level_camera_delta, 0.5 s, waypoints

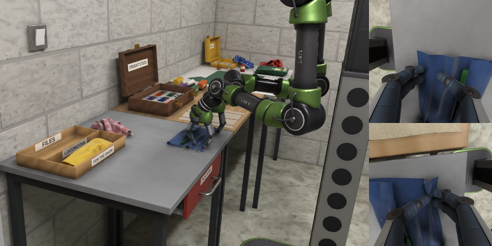R 150 566 1551, 1 100 0, 93 -1 -38, 1, tips 0 -9 143, 12 10 145, -12 9 144. L 88 563 1400, 1 100 0, -93 1 36, 23, tips 0 20 146, 12 -20 147, -12 -20 147. Base. Camera 1381, 2 33 94, 100 -5 0

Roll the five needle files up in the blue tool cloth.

R499502500500500500499t500510496i500492498m500492498 L500503499500500500477t500484495i500512496m500512496 B500500500
